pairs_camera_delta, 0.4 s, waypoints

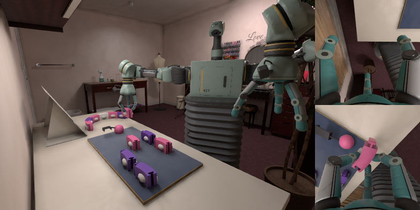R -172 25 922, -1 98 20, 76 -12 64, 28, tips 0 -29 147, 16 10 144, -15 10 144. L 300 26 416, 2 97 22, -94 -6 35, 142, tips 0 82 147, 71 -41 147, -71 -41 147. Base. Camera 356, -2 -97 -22

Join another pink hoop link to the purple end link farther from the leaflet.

R: position x=-31 y=-30 z=+177 rotation rx=-0.4 ry=-0.2 rz=+0.7 grip=-15 thumb thumb_x=+0 thumb_y=+20 thumb_z=-9 index index_x=+0 index_y=-11 index_z=-3 middle middle_x=+0 middle_y=-11 middle_z=-3 | L: position x=+0 y=+0 z=+0
